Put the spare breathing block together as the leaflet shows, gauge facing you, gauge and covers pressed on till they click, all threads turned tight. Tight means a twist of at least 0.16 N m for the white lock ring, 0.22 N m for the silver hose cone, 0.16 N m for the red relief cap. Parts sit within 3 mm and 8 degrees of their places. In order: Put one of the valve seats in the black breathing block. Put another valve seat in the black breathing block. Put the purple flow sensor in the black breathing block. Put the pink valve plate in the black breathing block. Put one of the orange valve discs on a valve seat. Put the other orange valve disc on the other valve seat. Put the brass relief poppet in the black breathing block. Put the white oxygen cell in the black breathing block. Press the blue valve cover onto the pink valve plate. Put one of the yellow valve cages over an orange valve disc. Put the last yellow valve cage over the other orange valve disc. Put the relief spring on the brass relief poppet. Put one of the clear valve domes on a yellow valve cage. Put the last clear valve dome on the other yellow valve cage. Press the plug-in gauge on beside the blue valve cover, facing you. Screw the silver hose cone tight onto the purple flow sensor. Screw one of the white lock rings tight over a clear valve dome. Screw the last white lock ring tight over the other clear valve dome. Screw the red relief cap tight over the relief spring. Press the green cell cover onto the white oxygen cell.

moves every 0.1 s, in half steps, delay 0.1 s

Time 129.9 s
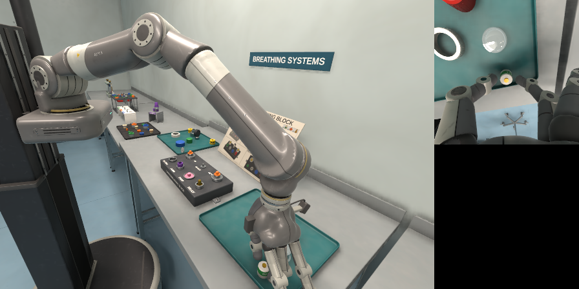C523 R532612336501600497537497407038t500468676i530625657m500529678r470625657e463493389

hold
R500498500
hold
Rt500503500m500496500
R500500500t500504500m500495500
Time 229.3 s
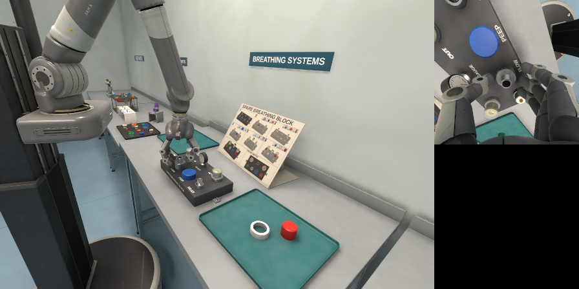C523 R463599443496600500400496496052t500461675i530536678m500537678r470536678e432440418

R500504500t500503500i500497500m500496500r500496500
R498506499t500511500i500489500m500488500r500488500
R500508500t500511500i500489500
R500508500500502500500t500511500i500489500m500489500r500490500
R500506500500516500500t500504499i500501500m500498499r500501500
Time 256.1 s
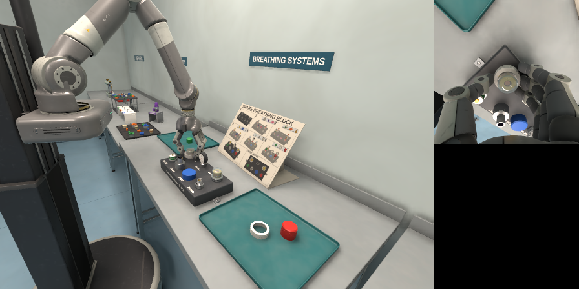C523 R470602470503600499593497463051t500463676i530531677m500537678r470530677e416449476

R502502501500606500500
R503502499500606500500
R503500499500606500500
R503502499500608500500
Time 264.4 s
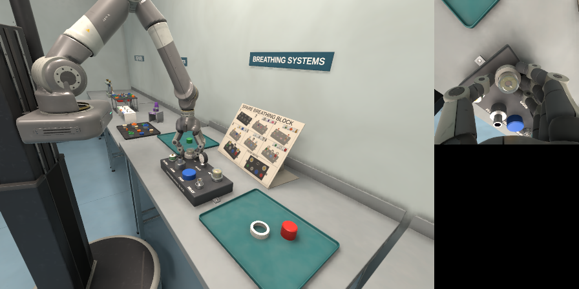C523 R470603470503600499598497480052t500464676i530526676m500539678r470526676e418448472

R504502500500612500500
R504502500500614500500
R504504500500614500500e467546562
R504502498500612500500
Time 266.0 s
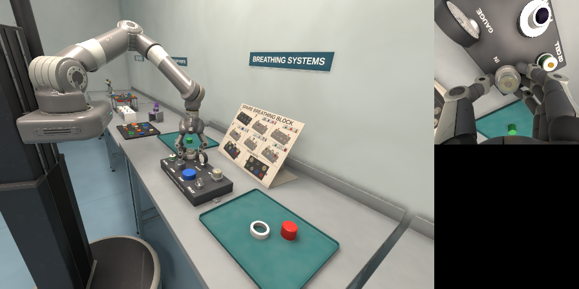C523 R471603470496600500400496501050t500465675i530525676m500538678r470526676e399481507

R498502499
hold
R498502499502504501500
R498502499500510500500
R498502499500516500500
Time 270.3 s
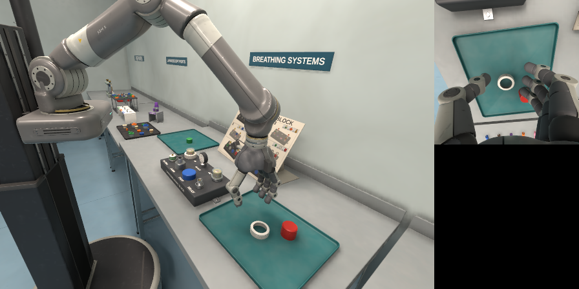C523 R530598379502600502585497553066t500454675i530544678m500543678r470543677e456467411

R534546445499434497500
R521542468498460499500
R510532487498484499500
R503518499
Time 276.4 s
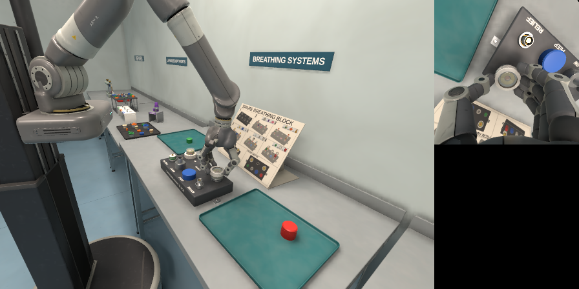C523 R503598423495600502409494540051t500464675i530528677m500538678r470528677e445452410

R500518500
R500514500501502498500
R500506500501516498500
R498500499500536500500
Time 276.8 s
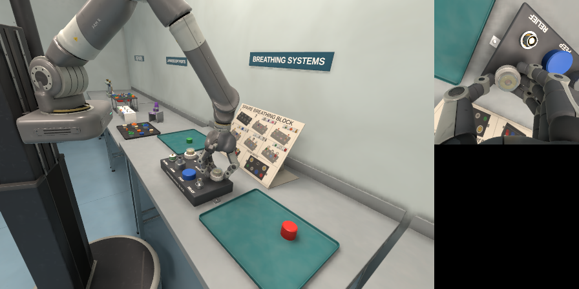C523 R503601423495600503411495545050t500465675i530528677m500538678r470528677e447454410

R498502499500558500500
R498502499500578500500
R497500498500594500500
R497502498500606500500
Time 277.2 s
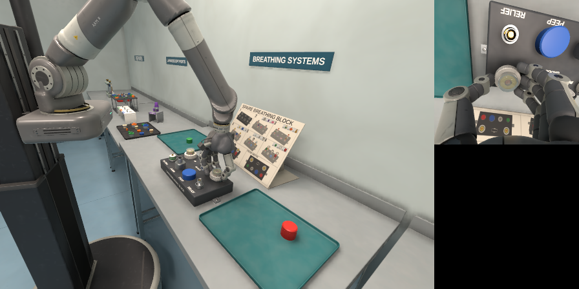C523 R503601423497600504441495580050t500464675i530528677m500538678r470528677e447453413

R497502498500612500500e496492544
R496500500500612500500
R497502501500610500500
R497502501500610500500
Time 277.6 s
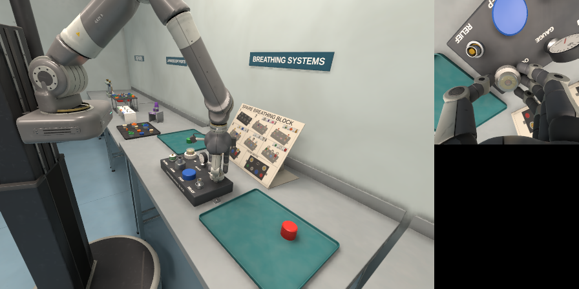C523 R502601423502600505521494598050t500465675i530528677m500538678r470528677e445452421

R497500501500612500500
R496502502500612500500e494504563
R497502501500612500500
R499500502500610500500
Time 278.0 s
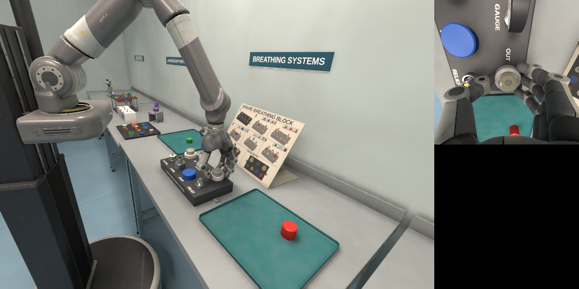C523 R502602424505600503588494547050t500465675i530528677m500538679r470528677e444451433

R499502502500612500500
R501502503500612500500
R501502503500610500500
R501502503500610500500e495536580
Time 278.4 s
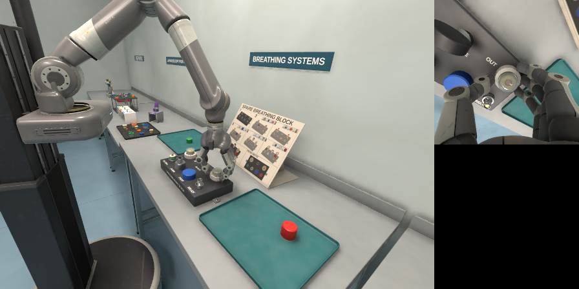C523 R502602424505600498593494464050t500465675i530528677m500538679r470528677e442454448

R502502501500612500500
R502502501499612502500
R503502499499612502500
R503502499500612500500
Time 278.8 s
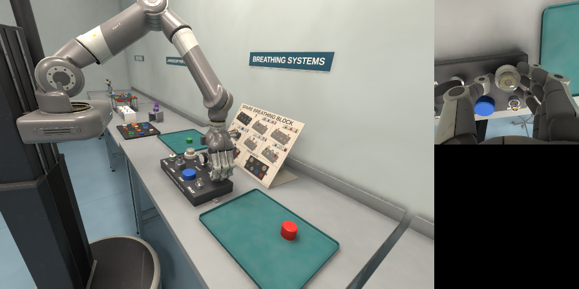C523 R503602425502600495534495406050t500464675i530528677m500538679r470528677e441463464

R503502499500610500500
R502502497500610500500
R502502497500612500500
R502502497500612500500
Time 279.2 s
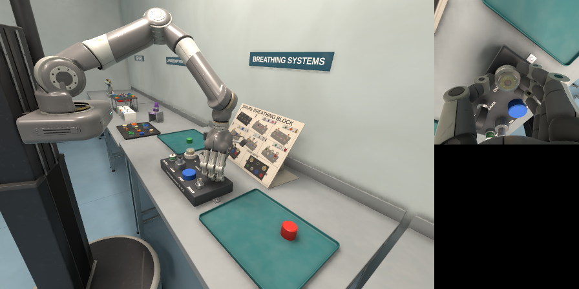C523 R503602425497600496451495413050t500464675i530528677m500538679r470528677e441474475

R502502497500610500500e504558533
R500502496500610500500
R500502496500612500500
R500502496500608500500
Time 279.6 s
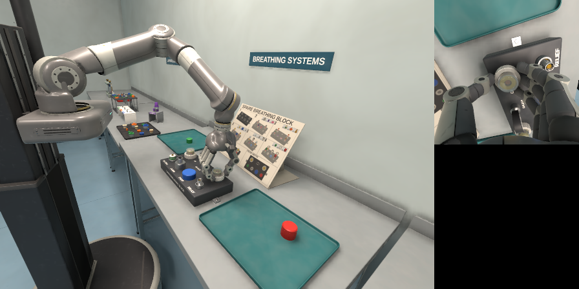C523 R503602424495600499402495480050t500464675i530528677m500538679r470528677e442485483

R500502496500592500500
R499502497500570500500
R499502497500538500500m500487497
R499502497500512500500
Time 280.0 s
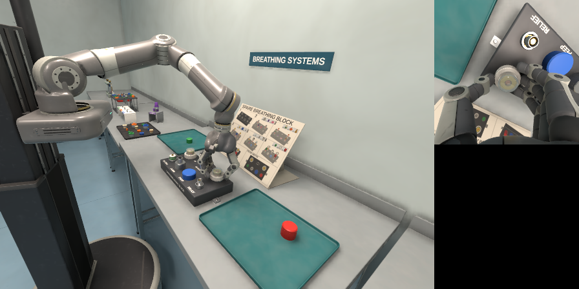C523 R503602424495600502409495542050t500464675i530528677m500538679r470528677e442494486

hold
hold
R498500499t500504500m500493499
R498498499t500499500m500500501
R497498501500496500500t500499500i500502500m500502500r500502500
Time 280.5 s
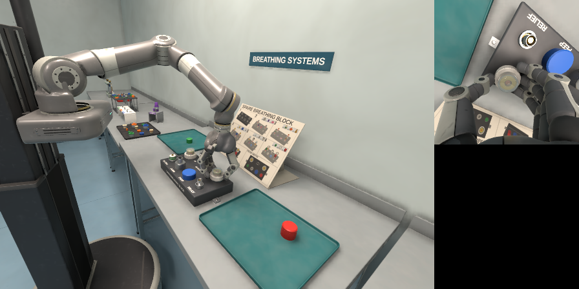C523 R503602424496600502410495543051t500464676i530528677m500538678r470528677e442494486

R496498500498490499500t500498500i500503500m500503500r500503500
R496498500499476497500t500497499i500505500m500504499r500505500
R496500502501458498500t500493500i500511501m500507500r500511501
R499500502500436500500t500492500i500510501m500503500r500510501
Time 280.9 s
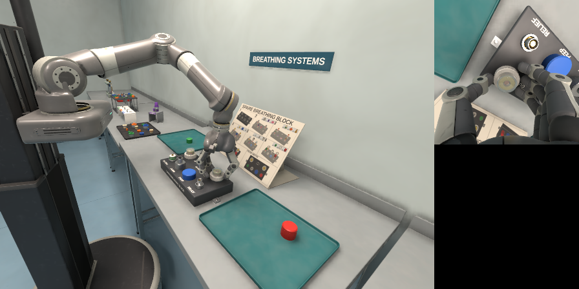C523 R503601424496600501405496531059t500460676i530532677m500542678r470532677e441492486

R499500502498418499500t500493500i500508501m500499500r500508501e497470489
R500498500500404500500t500498500i500504500r500504500
R498498499500392500500
R501500498500388500500
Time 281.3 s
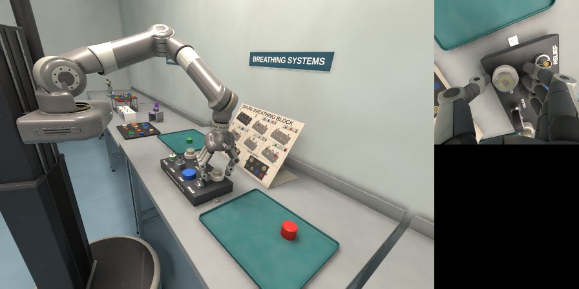C523 R502601424497600499406496465066t500454676i530542678m500543678r470542678e441485483

R500500500500388500500t500501500
R500498500500388500500e501454466
R500498500500388500500
R500500500500388500500
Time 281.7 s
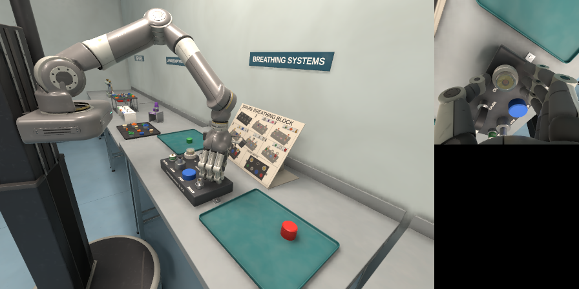C523 R503601424499600497477497403065t500455676i530542678m500543678r470542678e442471473

R500500500500388500500
R500500500500388500500
R500500500500388500500
R500498500500388500500
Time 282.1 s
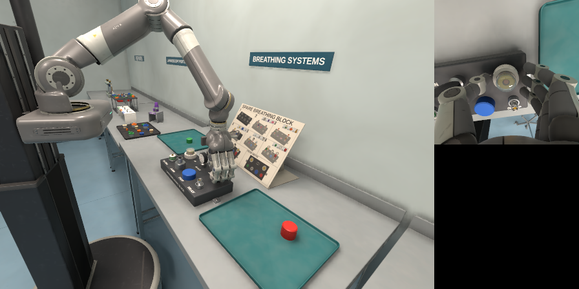C523 R503602424502600497559496420065t500455676i530542678m500542678r470542678e443461461

R500498500500390500500e503470442
R500500500500390500500
R502500501500388500500
R502498501500388500500
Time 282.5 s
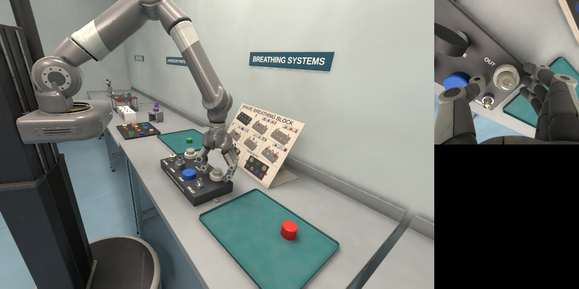C523 R503602424504600499598496482065t500455676i530542678m500542678r470542678e443456451

R500498500499388502500
R500500500499388502500
R500500500502388501500e506494446
R498500499502388501500
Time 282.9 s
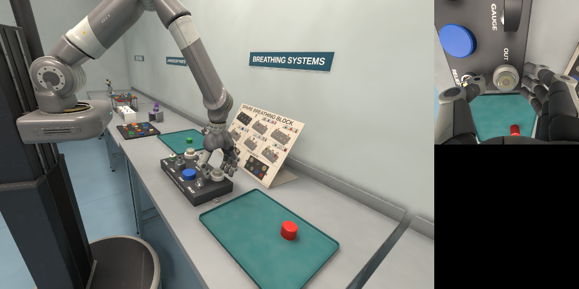C523 R503601424503600502577497564065t500455676i530542678m500542678r470542678e444452437

R499500502500390500500
R499500502500390500500
R500500500500388500500
R499500497500388500500
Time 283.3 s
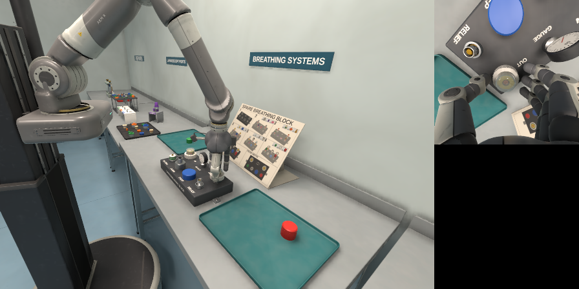C523 R503601424500600503502497600065t500455676i530542678m500542678r470542678e445452426

R498500499500388500500
R499500502500388500500e504506465
R500500500500392500500
R500500500500410500500
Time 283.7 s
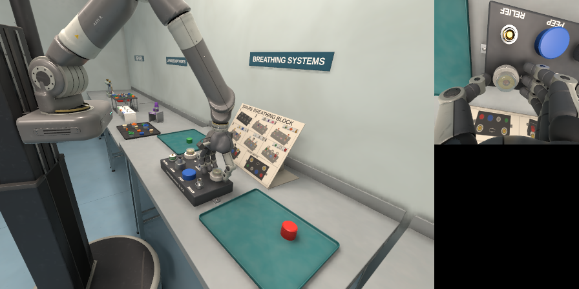C523 R502601424498600502425497566065t500455676i530542678m500542678r470542678e446453416

R500500500500430500500
R499500502500462500500
R500500500500488500500
hold
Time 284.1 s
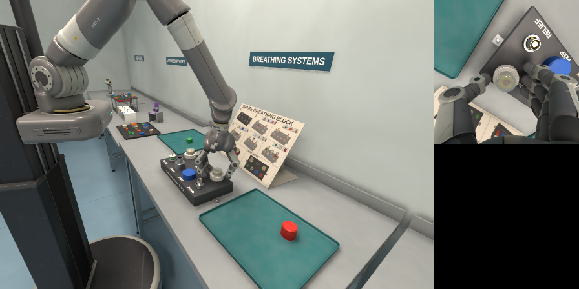C523 R502601424497600501404497528065t500455676i530542678m500542678r470542678e446453411

hold
R500502500t500504500i500496500m500495500r500496500
R499504502t500512500i500488500m500487500r500488500
Rt500512500i500488500r500488500
R500502500500504500500t500512500i500488500m500487499r500488500
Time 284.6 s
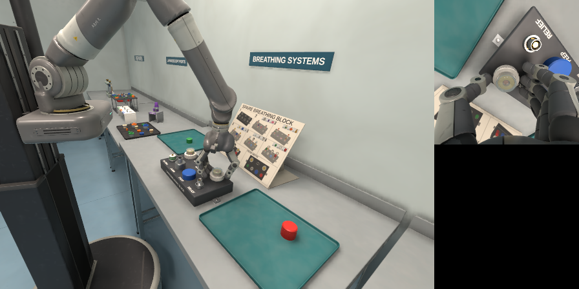C523 R502602424497600501404497528056t500458676i530538678m500538679r470538678e446454411

R500502500500518500500t500501500i500501500m500497499r500502500
R500502500500536500500t500504499i500503500m500496499r500503500
R500504500502560501500t500506498i500502499m500494498r500502499
R500502500502580501500
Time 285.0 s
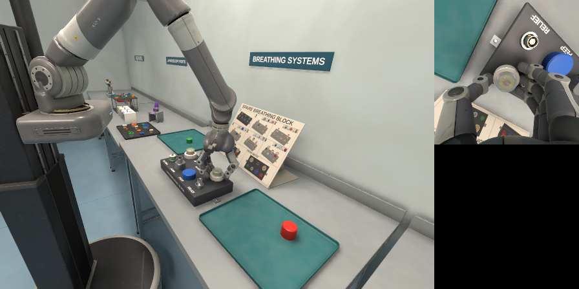C523 R503602424497600501409497541053t500461676i530532678m500536679r470532678e446454412

R498502499499596502500t500508498i500497499m500492498r500497499
R498502499499610502500i500498500r500498500
R498502499500614500500
R498502499500614500500
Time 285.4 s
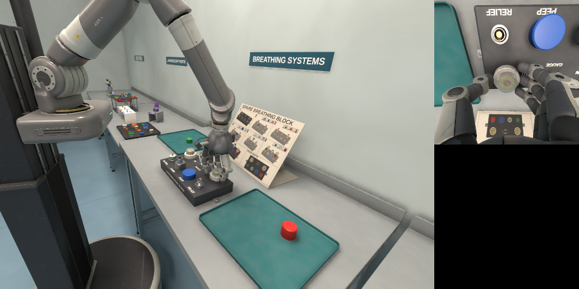C523 R503602424499600503469497595051t500462676i530530677m500537679r470530677e446453420

R498502499500614500500
R498502499500614500500
R497502501500614500500e497502558
R497502501500614500500
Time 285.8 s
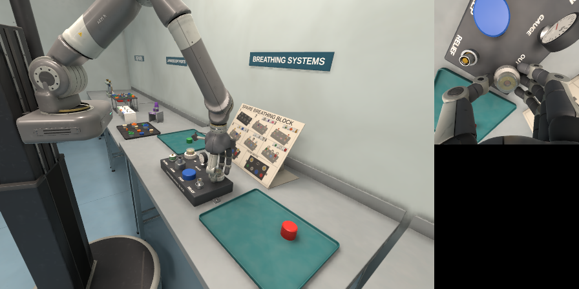C523 R503602424502600503544496590052t500462675i530530677m500537679r470530677e445452427

R499502502500614500500
R499502502500614500500
R500502500500614500500
R500502500499614502500
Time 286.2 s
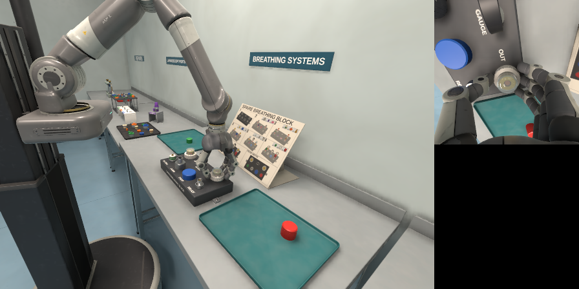C523 R502602424504600501597496524052t500463675i530530677m500537679r470530677e444453440

R500502500499612502500e495526573
R500502500500614500500
R500502500498614499500
R500502500500614500500
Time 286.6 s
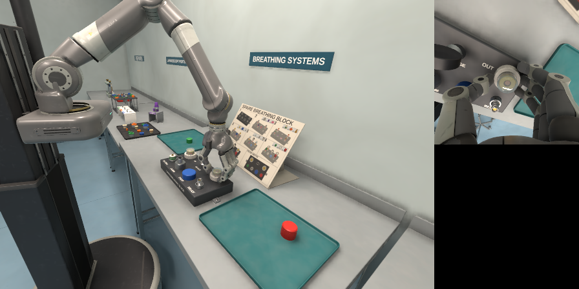C523 R502602424503600499580497440052t500463675i530530677m500537678r470530677e443458455

R501502498500614500500
R501502498499614502500
R501502498499612502500e497554561
R501502498500614500500
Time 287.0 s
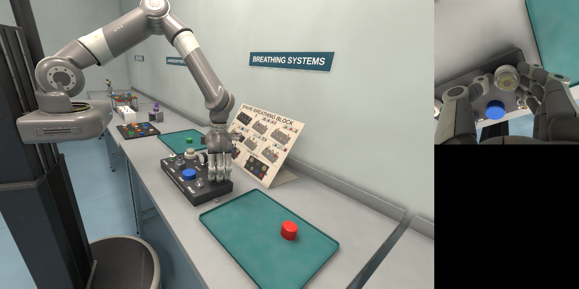C523 R503602424500600497505497400051t500462675i530530677m500537678r470530677e442467468

R501502498500614500500
R499502497500614500500
R499502497500612500500
R499502497500612500500
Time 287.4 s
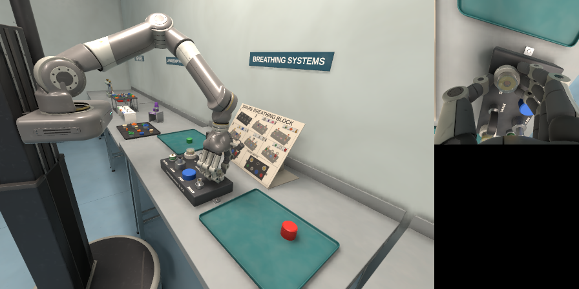C523 R503602424498600498419497441051t500462675i530530677m500537678r470530677e442481480

R499502497499614502500
R499502497499612502500e500556528
R499502497500594500500
R499502497500572500500
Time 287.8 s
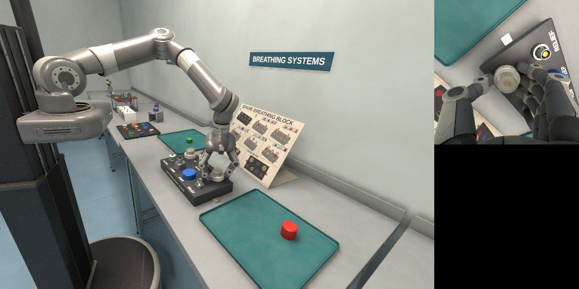C523 R503603424496600500401496513051t500462675i530530677m500537678r470530677e442490485

R499502497500540500500
R498502499500512500500
hold
hold
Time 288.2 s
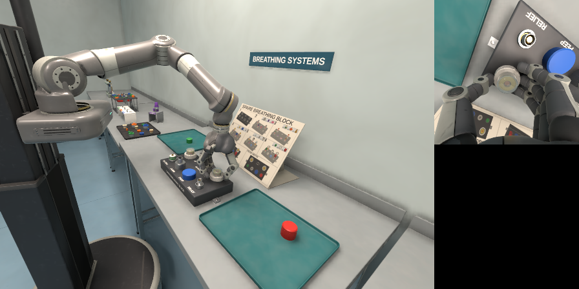C523 R503603424497600502411497546051t500463675i530530677m500537678r470530677e441494487

R498500499t500503500m500495500
R498498499500498500500t500499500m500499500
R498498499500496500500t500499500i500502500m500502500r500502500
R498498499500490500500t500498500i500503500m500503500r500503500
R497494501500476500500t500497500i500505500m500504500r500505500
